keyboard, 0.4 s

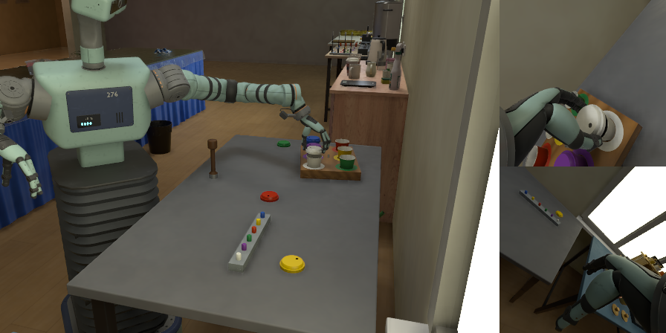R -473 360 841, 0 100 0, 88 0 -47, 81, tips 13 -10 103, 18 89 104, 3 90 105. L 224 478 1456, -1 100 0, -93 0 36, 52, tips 13 -8 104, 20 -73 106, 6 -72 105. Base. Camera 575, 0 35 94, 100 0 0

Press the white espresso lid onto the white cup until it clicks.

L> d2 w2 q1 x15
